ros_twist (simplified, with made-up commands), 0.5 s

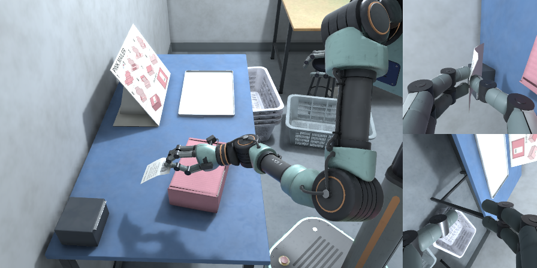R 401 -228 188, 72 26 -64, 61 22 76, 30, tips 0 -24 146, 12 23 147, -12 23 147. L 379 495 176, 74 59 -33, -26 -20 -95, 0, tips 0 8 145, 12 -7 146, -12 -7 147. Base. Camera -208 881 877, 58 -50 -65, -67 -74 -2

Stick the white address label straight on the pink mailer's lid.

right_twist: {linear: {x: -0.001, y: -0.001, z: 0.000}, angular: {x: 0.00, y: 0.00, z: 0.00}}
right_gripper: {position: 0.030}
right_thumb: {thumb_x: 0.000, thumb_y: 0.000, thumb_z: 0.000}
right_index: {index_x: 0.000, index_y: 0.000, index_z: 0.000}
right_middle: {middle_x: 0.000, middle_y: 0.000, middle_z: 0.000}
left_twist: {linear: {x: -0.032, y: -0.233, z: 0.002}, angular: {x: -0.01, y: 0.03, z: -0.11}}
left_gripper: {position: 0.000}
left_thumb: {thumb_x: 0.000, thumb_y: 0.000, thumb_z: 0.000}
left_index: {index_x: 0.000, index_y: 0.000, index_z: 0.000}
left_middle: {middle_x: 0.000, middle_y: 0.000, middle_z: 0.000}
cmd_vel: {linear: {x: 0.000, y: 0.000}, angular: {z: 0.000}}
